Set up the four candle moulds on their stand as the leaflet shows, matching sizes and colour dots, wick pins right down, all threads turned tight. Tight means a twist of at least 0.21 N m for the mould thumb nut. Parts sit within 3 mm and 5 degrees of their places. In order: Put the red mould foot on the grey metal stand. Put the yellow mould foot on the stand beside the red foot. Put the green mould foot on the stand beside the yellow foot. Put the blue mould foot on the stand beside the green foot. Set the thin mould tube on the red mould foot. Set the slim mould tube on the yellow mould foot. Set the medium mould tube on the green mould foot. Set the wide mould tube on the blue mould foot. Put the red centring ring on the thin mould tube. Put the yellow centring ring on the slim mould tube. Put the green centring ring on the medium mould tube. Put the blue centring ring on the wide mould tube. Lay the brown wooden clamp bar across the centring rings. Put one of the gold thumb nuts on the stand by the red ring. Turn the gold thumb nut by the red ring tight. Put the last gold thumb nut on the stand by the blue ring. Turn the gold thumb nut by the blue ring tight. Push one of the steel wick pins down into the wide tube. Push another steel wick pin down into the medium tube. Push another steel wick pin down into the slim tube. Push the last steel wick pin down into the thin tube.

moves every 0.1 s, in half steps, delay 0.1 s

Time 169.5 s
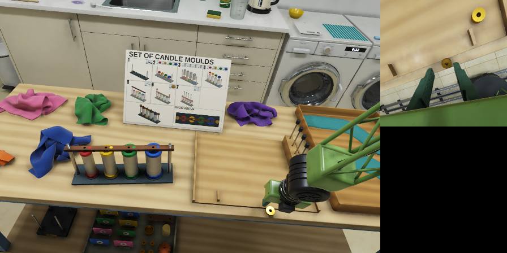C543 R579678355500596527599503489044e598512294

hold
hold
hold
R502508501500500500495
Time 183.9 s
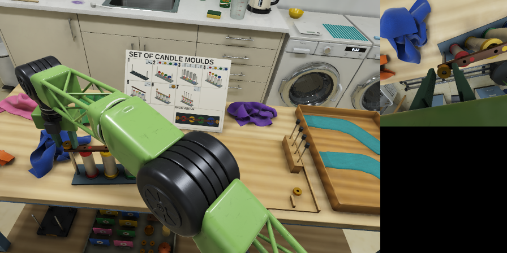C543 R420655383500600500600500506037e508584309

R500502500500420500500
R500500500500422500500
R500498500500422500500
R500500500500420500500
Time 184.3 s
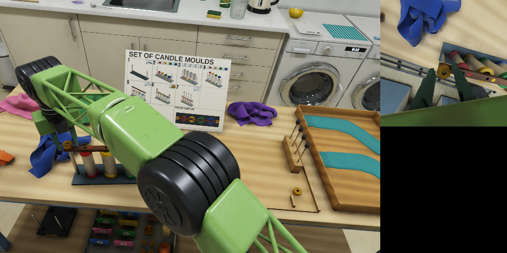C543 R420655383500600500578500563037e508584309

R500500500500420500500
R500500500500422500500
R500500500500422500500
R500500500500420500500
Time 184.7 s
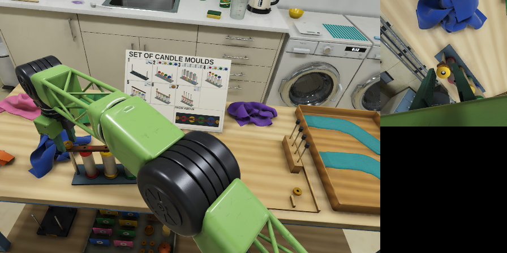C543 R420654383500600500527500596037e508584309

R500500500500420500500
R500500500500422500500
R500500500500422500500
R500500500500420500500
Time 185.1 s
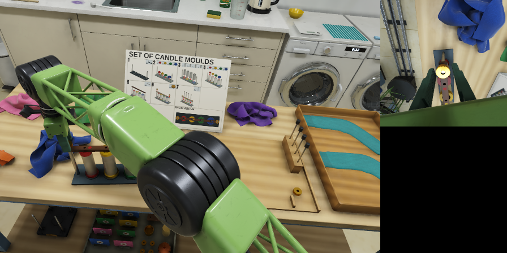C543 R420654383500600500467500594037e508584309

R500500500500420500500
R500500500500420500500
R500500500500422500500
R500500500502422501500
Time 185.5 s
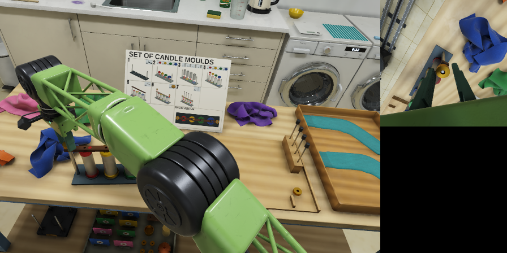C543 R420654383500600499418500557037e508584309

R500502500502420501500
R501498498500420500500
R500500500500422500500
R500500500500422500500
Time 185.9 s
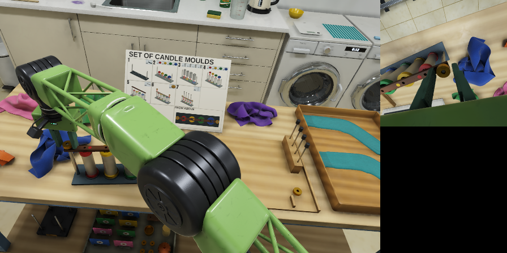C543 R420654383500600500400500499037e508584309

R500500500500420500500
R500502500500438500500
R500500500500472500500
hold
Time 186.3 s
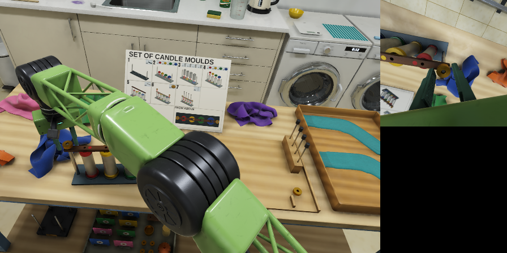C543 R420655383500600500416500446037e508584309

hold
R500500500500500500485
hold
hold
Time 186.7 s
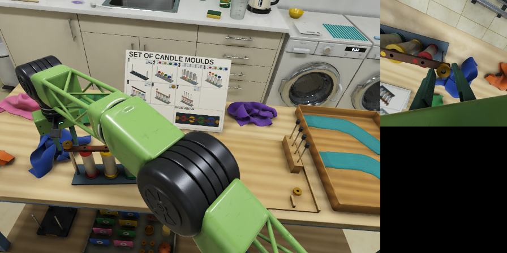C543 R420655383500600500417500444034e508584309

hold
R500500500500520500500
R500500500500552500494
R500500500500572500500
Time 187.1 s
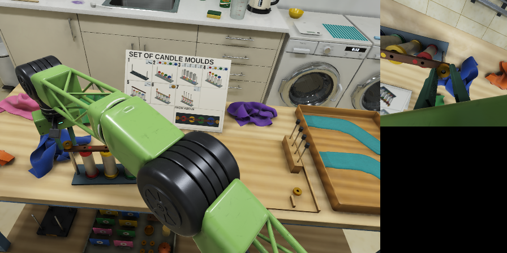C543 R420655383500600500414500449027e508584309

R500500500500578500500
R500500500500578500500
R500500500500578500500
R498500499500578500500
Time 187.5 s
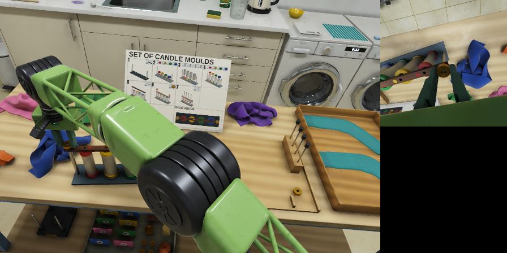C543 R420655383500600500400500505027e508584309

R498500499500578500500
R498500499500578500500
R497500500500578500500
R497500500500578500500
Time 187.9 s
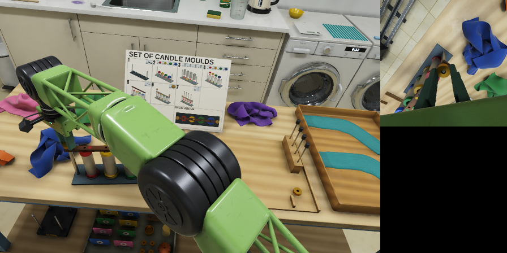C543 R420655383500600500421500561027e508583309

R497500500500578500500
R497500500500578500500
R497500500500578500500
R497500500500578500500
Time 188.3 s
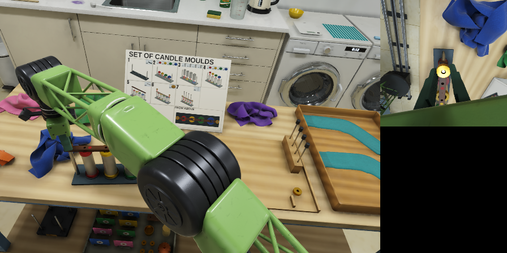C543 R420655382500600500470500595027e508584308

R496500502499578502500
R496500502500578503500
R496500502502578501500
R496500502500578500500
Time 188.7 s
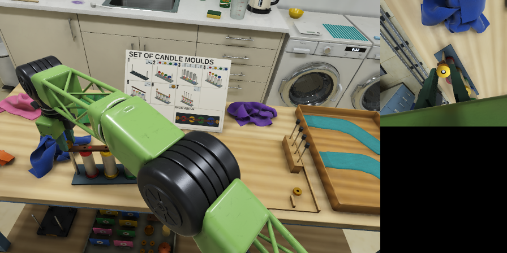C543 R420655382500600500529500596027e508584309

R496500502500580500500
R496500502502580501500
R496500502502578501500
R498500503502578501500
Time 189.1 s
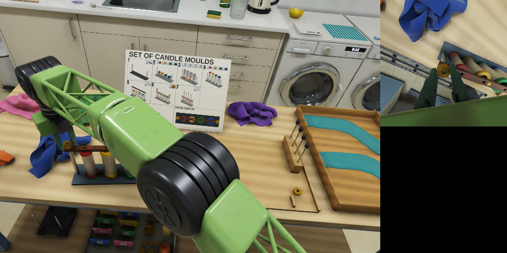C543 R420655382501600500579500561027e508584309

R498500503502578501500
R498500503502578501500
R498500503502578501500
R498500503502578501500
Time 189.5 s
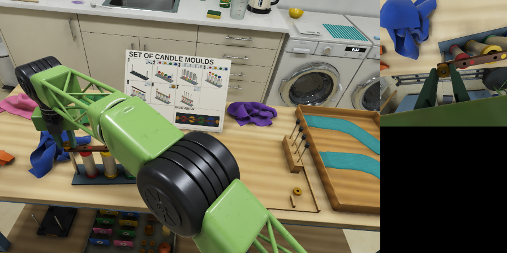C543 R420655382500600500600500505027e508584309

R498500503502578501500
R498500503500578500500
R499500504500578500500
R500500503502578501500
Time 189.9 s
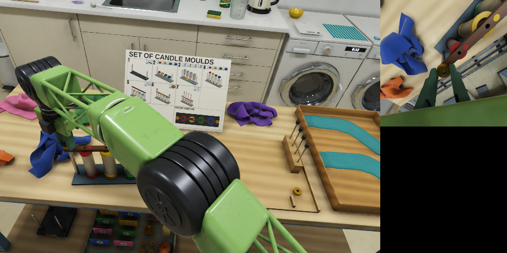C543 R420655382500600499585499447027e508584309

R500500503502578501500
R500500503500578500500
R500500503500580500500
R500500503500580500500
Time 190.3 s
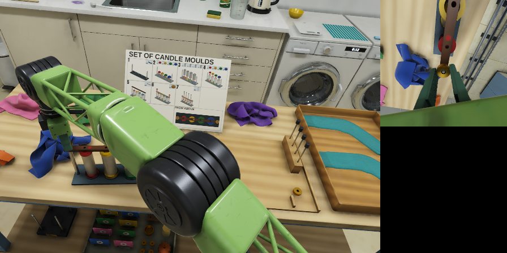C543 R420655382500600500540500408027e508584309

R500500503500578500500
R500500503500578500500
R502500501500576500500
R502500501500554500500
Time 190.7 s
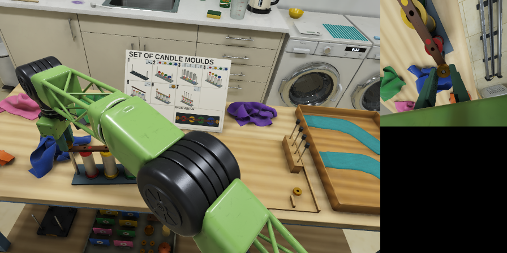C543 R420655382500600500479500402027e508584309

R500500500500522500500
hold
hold
R502500501500500500510
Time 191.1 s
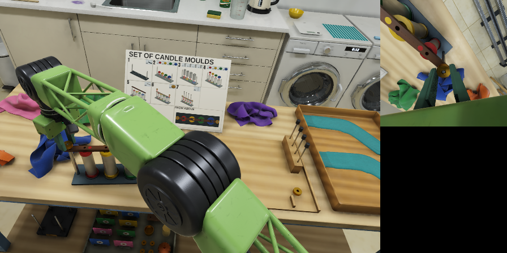C543 R420655382499600500456500410027e508584309

hold
hold
hold
R500500500500494500500
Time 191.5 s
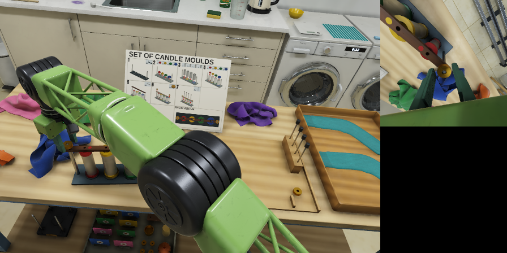C543 R420655383499600500456500410037e509583309

R500500500500482500500
R500500500500464500500
R500500500500442500500
R500500500500426500500
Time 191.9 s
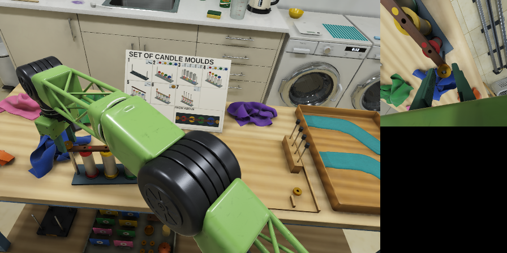C543 R420655383500600500476500403037e508583309

R500500500500422500500
R500500500500422500500
R500500500500420500500
R500500500500420500500
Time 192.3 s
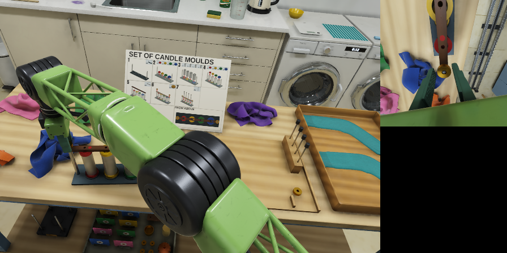C543 R420655383500600500536500407037e508584309

R501500498500422500500
R501500498500422500500
R500500500500420500500
R499500502500420500500
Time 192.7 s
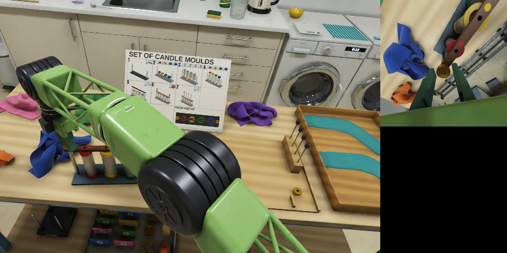C543 R420655382500600500583500445037e508584309

R500500500500420500500
R500500500500422500500
R500500500500422500500
R500500500500420500500
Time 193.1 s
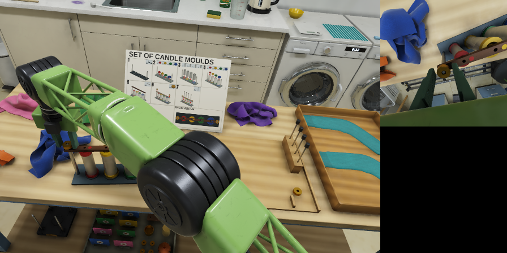C543 R420655383500600500600500503037e508584309

R501500498500420500500
R500500500500422500500
R500500500500422500500
R500500500500420500500
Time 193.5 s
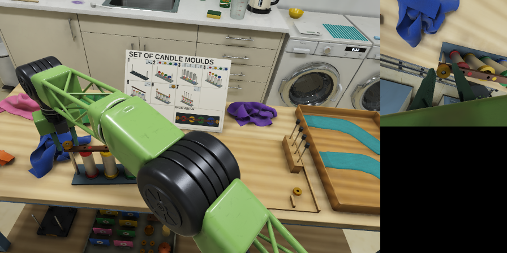C543 R420655383500600500580500560037e508584309

R500500500500420500500
R500500500500422500500
R500500500500422500500
R500500500500420500500
